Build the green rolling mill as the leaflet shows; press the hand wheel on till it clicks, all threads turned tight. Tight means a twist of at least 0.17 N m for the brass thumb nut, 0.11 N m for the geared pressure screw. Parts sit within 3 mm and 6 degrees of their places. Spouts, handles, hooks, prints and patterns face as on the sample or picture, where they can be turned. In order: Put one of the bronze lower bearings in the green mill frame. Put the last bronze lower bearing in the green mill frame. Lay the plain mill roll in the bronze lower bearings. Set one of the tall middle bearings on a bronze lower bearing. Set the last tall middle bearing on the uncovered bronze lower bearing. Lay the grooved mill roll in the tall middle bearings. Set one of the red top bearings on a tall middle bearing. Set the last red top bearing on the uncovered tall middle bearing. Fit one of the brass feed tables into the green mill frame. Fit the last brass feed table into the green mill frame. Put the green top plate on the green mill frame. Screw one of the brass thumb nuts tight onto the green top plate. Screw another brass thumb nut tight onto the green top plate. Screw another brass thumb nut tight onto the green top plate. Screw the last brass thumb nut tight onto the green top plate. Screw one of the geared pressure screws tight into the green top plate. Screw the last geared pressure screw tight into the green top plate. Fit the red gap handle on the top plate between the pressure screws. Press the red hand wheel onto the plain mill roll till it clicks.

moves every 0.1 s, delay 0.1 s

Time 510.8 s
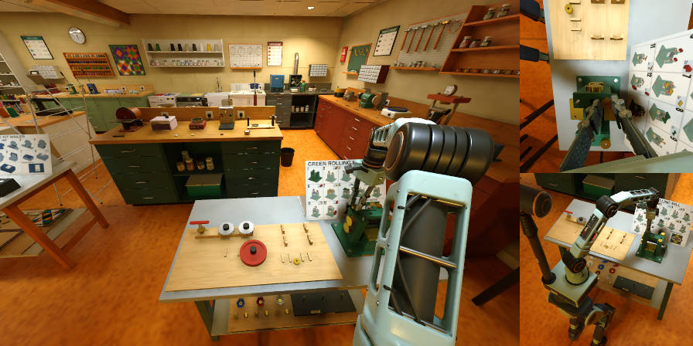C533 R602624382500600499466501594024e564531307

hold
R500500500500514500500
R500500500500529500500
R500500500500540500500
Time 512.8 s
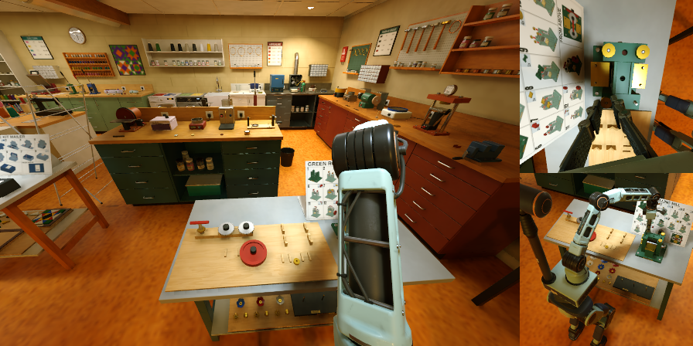C533 R602624382500600500527500404023e547536317

R500501500499553500500
R500501499499554500500e488509508
R500501499500553499500
R500501499499547499500
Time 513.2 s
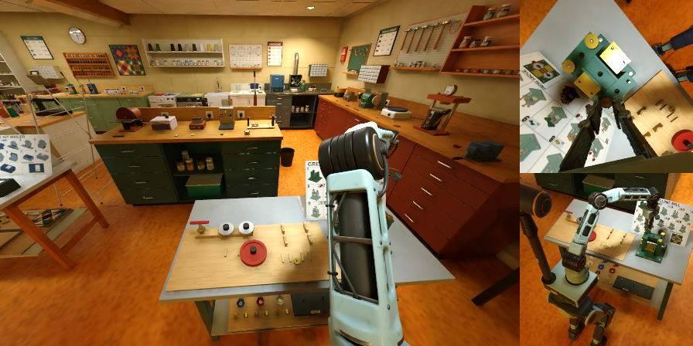C533 R602624383500600499457499410023e542539320

R500501499499540500500
R500501499500529500500
R500501499500519500512
R500501499499509500500
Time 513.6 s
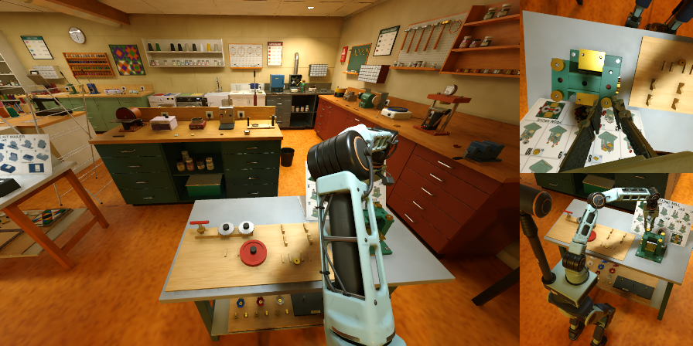C533 R602624383500600500411500455023e539541322

R500500500500503500500
hold
R500499500500498500500
R500500500500486500500
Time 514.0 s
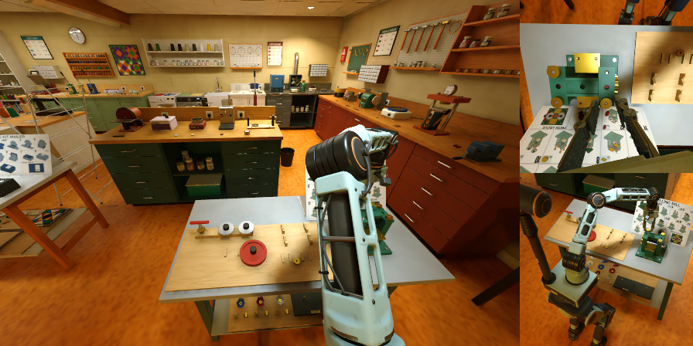C533 R602624383500600500406500466035e539542322

R500500500500472500500
R500500499500460500500
R500500500500451500500e507495495
R500500500500447500500
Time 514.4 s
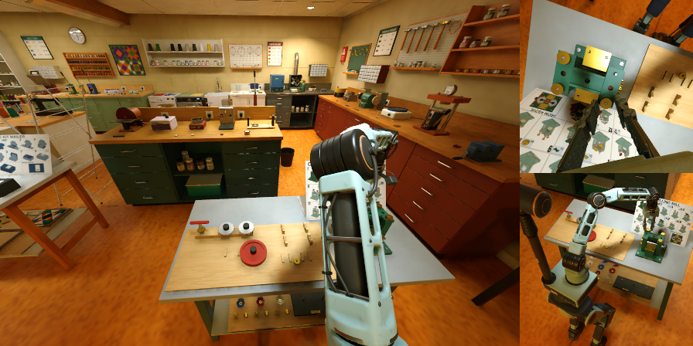C533 R602624382500600499419500441035e541540321

R500500500500447500500
R500500500500447500500
R500500500500447500500
R500500500500447500500
